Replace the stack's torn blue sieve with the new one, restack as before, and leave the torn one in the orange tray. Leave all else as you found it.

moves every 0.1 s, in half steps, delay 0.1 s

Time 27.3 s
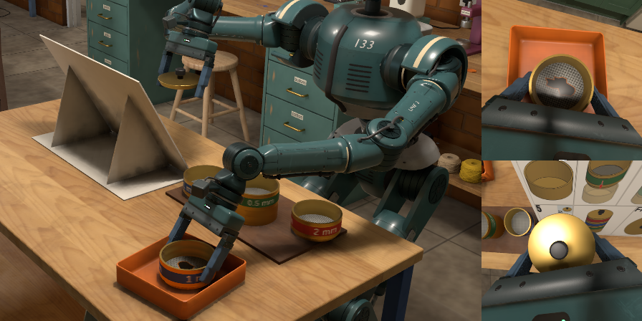C525 R470641652477591465416500554102e463625735 L485683529458583463435500576102e577638581

hold
hold
L500498500
L500490500
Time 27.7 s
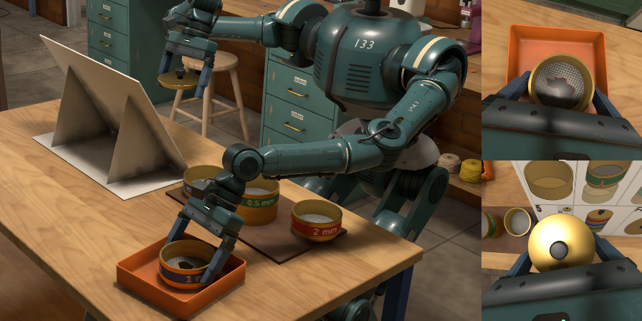C525 R470641652477591466416500554102e463625735 L485683529458583463435501576110e577638581

L500478500
L500460500
L502444501
L501430507501508498500
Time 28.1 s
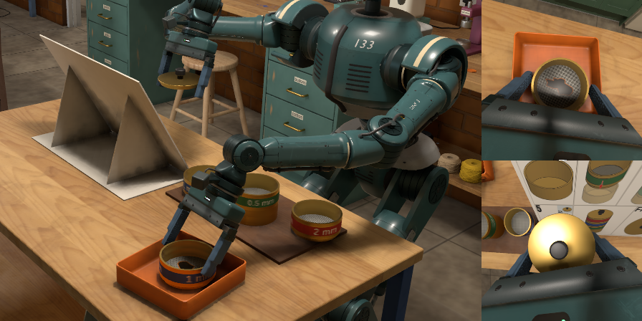C525 R470641652477591466416500554102e463625735 L485677529458583463435500576110e577636580

L502424520502518494500
L504436545503522493500
L507460579503522493500
L510482602503522493500
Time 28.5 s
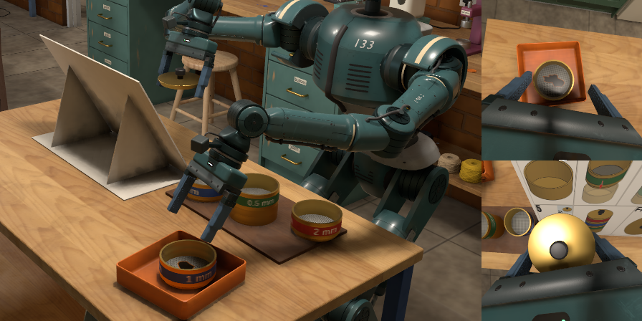C525 R470641652478591465416500554102e463625735 L486664534457584469443501582110e579630578

L513498610504520491500
L512504612504520491500
L511504614505522493500
L513504615505522493500
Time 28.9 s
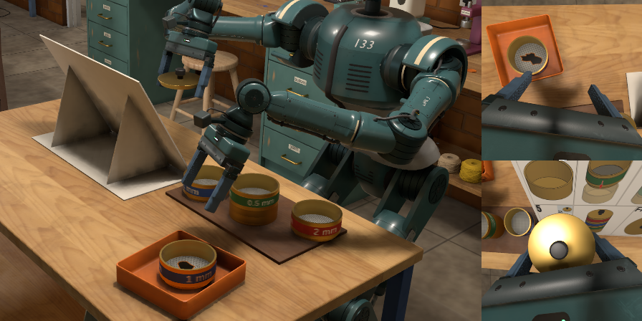C525 R470641652478591465416500554102e463625735 L488661560457588478459503591110e584632576

L512504612504522491500
L511506614504522491500
L511508614504522491500
L512508608505520493500
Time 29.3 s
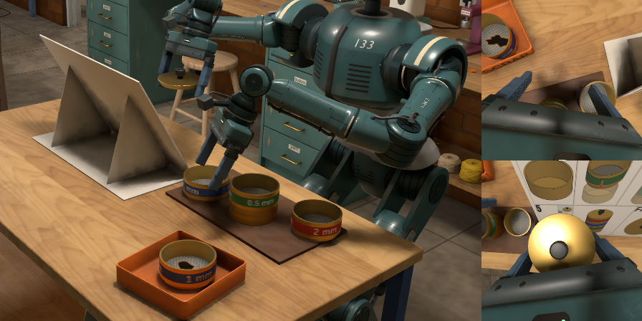C525 R470641652478591466416500554102e463625735 L491662585459590487474502597110e584633576

L513510601505520493500
L511510590503518493500
L507508573502514494500
L505506554502510496500
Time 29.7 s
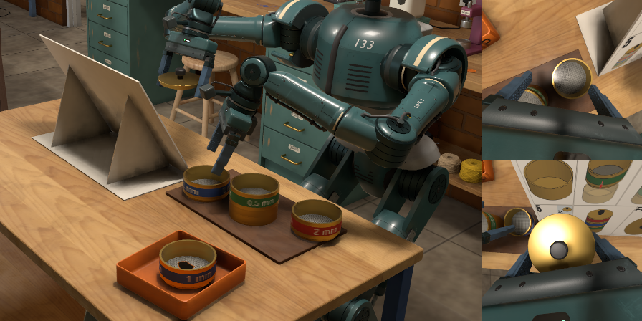C525 R470641652477591466416500554102e463625735 L494664603462592494486501599110e580635578

L506506537502508496500
L503504523
L500502509
hold
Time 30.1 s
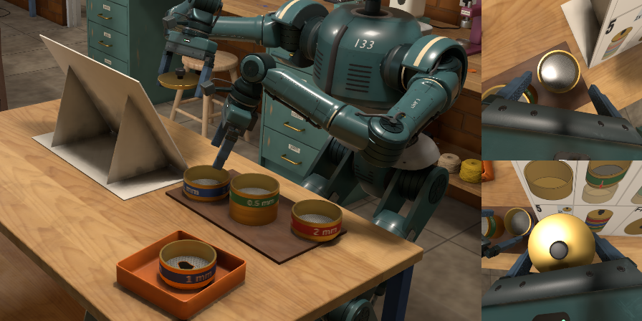C525 R470641652477591465416500554102e463625735 L495665613464593497492500600110e577635580

hold
L498510495
L493520491500498500500
L489534491
L485542494
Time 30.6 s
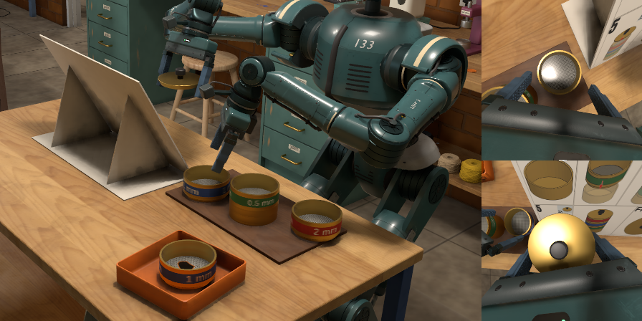C525 R470641652477591465416500554102e463625735 L494667612464593497492500600110e578636580

L484546497
L486542498
L487536501
L491528500
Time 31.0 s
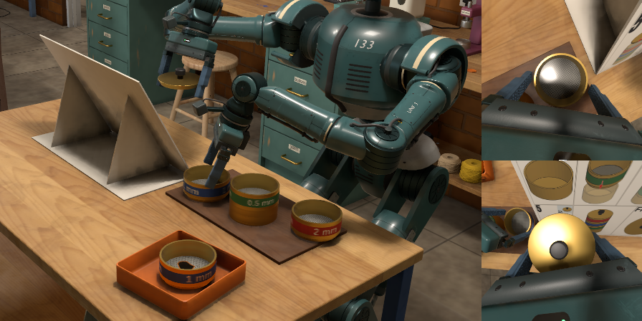C525 R470641652477591466416500554102e463625735 L491675611464593497492500600110e577641582

L496522500
L498518499
L498510499
hold
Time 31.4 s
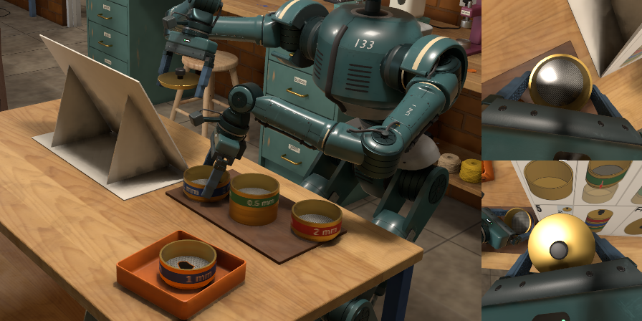C525 R470641652477591465416500554102e463625735 L489681611464593497492500600110e577643582

hold
L500500500500500500460
L500500500500500500460
L500500500500500500460
L502500501500500500490
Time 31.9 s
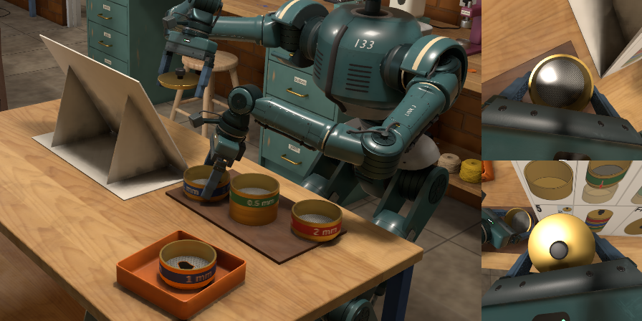C525 R470641652477591465416500554102e463625735 L489682611464593497492500600103e577643582

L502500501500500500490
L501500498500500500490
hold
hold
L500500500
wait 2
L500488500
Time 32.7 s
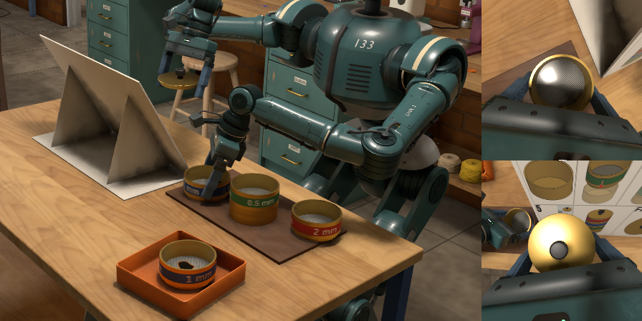C525 R470641652477591465416500554102e463625735 L489682611464593497492500600102e577643582

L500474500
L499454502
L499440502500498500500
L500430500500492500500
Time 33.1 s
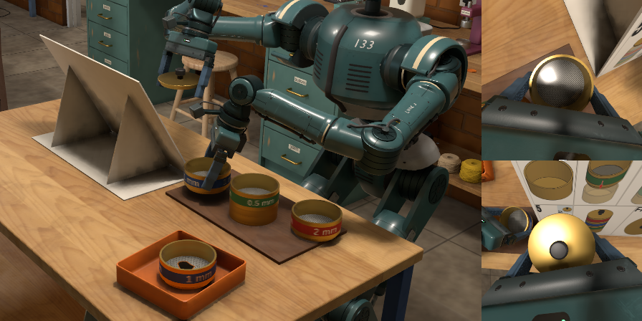C525 R470641652477591466416500554102e463625735 L489675611464593497491500600103e576641582

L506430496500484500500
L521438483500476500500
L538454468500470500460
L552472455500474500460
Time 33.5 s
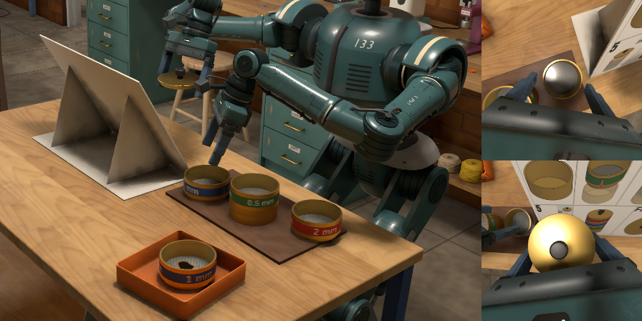C525 R470641652478591465416500554102e463625735 L492661608465593492477500597092e575633581

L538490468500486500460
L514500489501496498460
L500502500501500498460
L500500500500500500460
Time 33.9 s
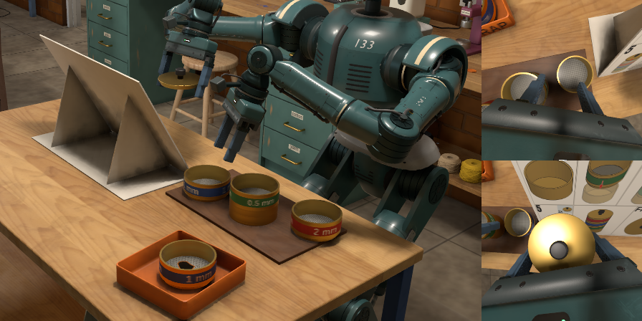C525 R470641652477591466416500554102e463625735 L498659603466593488468500595058e581632577

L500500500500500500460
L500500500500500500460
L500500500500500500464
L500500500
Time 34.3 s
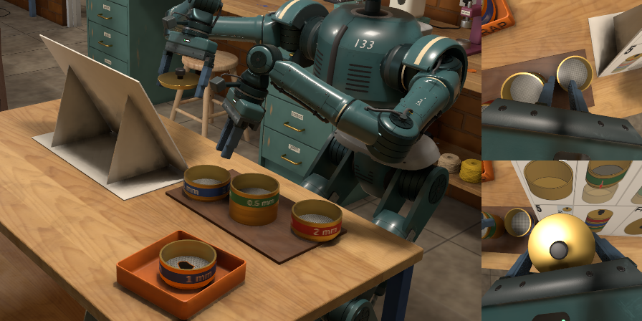C525 R470641652477591466416500554102e463625735 L498659603466593489468500595022e581632577

hold
L499500502500502500540
L498504506500504500540
L495508511500510500540
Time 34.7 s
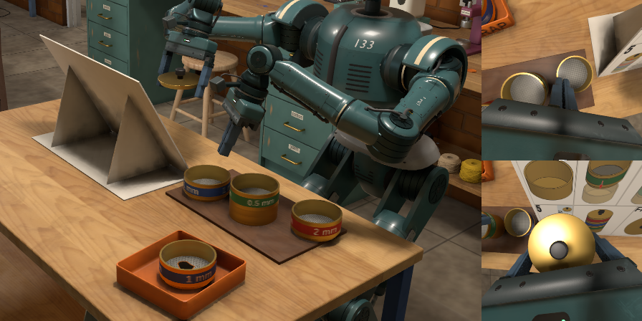C525 R470641652477591465416500554102e463625735 L498659603466593489469500595007e581632577

L491514520500516500540
L488518528500522500540
L488520528500522500540
L490516522500520500540
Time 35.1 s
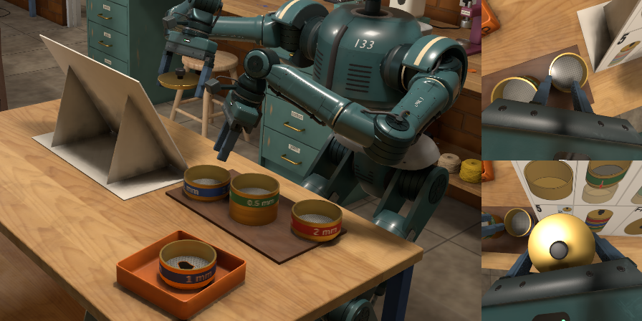C525 R470641652477591466416500554102e463625735 L497661607465593493479500598038e579634578

L493512517500514500540
L496508514500510500540
L497504507500506500540
L499502502500502500536
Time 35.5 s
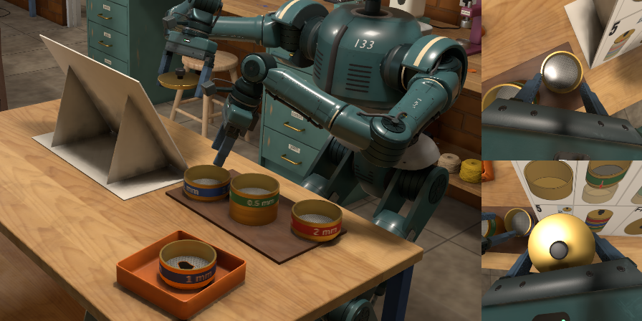C525 R470641652477591465416500554102e463625735 L495664611464593497491500600079e578635579

hold
hold
hold
hold
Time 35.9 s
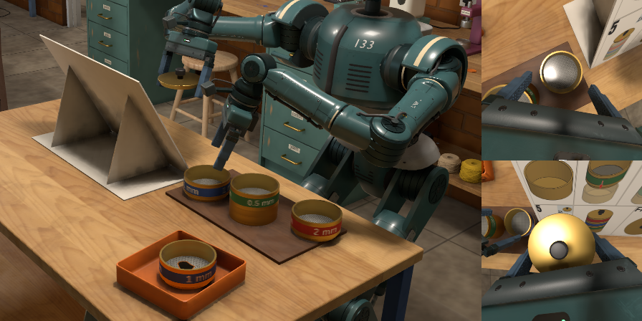C525 R470641652477591465416500554102e463625735 L495664611464593497492500600110e578635579

L496510500
L494524499
L489536500
L486542498
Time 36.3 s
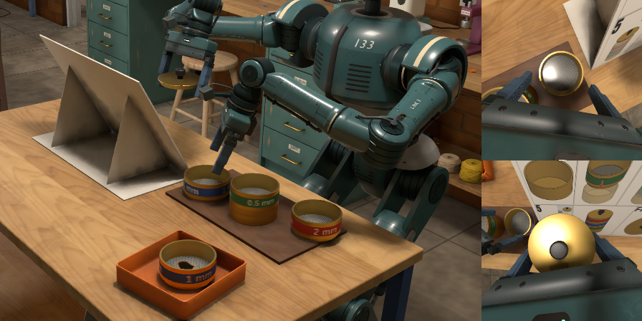C525 R470641652477591465416500554102e463625735 L494668611464593497492500600110e578636580

L483544499
L486542498
L487536499
L492528499
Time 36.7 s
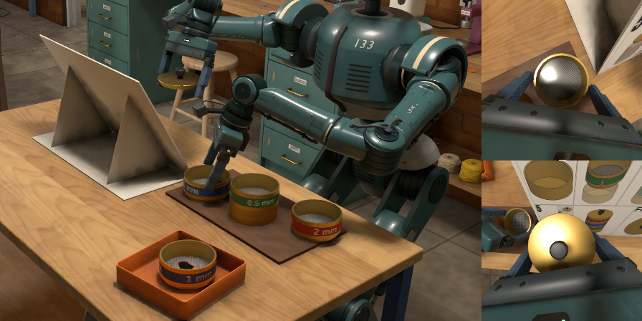C525 R470641652477591466416500554102e463625735 L491677611464593497492500600110e577641581

L496522500
L497518501
L498510499
hold
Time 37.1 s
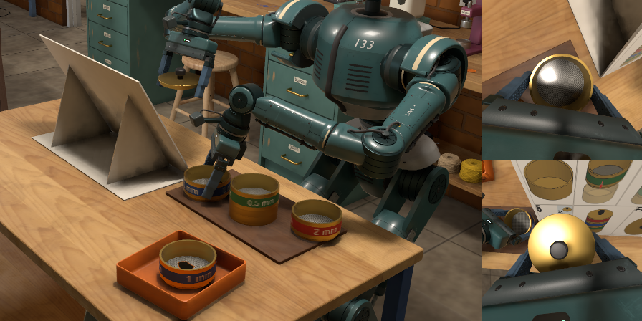C525 R470641652477591465416500554102e463625735 L490682611464593497492500600110e577643582

hold
L500500500500500500460
L500500500500500500460
L500500500500500500460
L502500501500500500490
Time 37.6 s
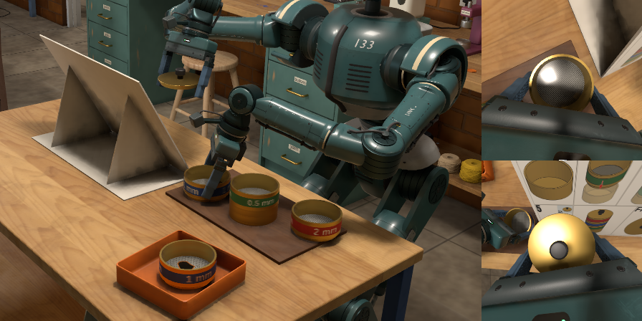C525 R470641652477591465416500554102e463625735 L490682611464593497492500600102e577643582

L502500501500500500490
L500500500500500500490
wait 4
L500488500
L500474500
L500454500
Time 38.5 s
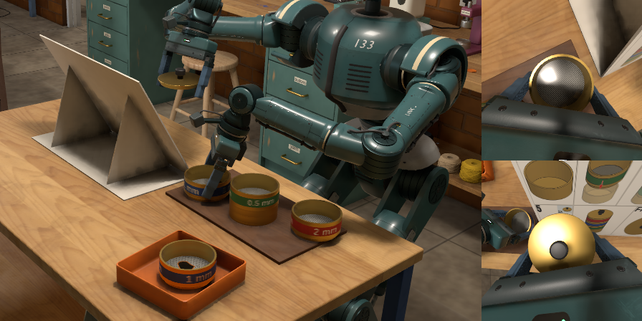C525 R470641652477591466416500554102e463625735 L490681611464593497492500600102e577643582

L500440500500498500500
L500430500500492500500
L505428498500484500500
L520436485500476500500
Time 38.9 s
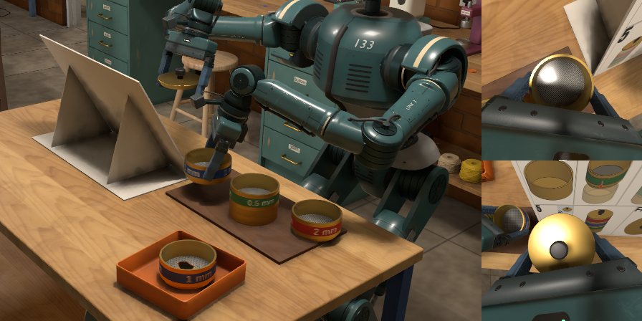C525 R470641652477591466416500554102e463625735 L490669611464593496489500599102e575637582

L538452468500470500500
L557472449500472500500
L570486439500476500500
L571498442500478500500
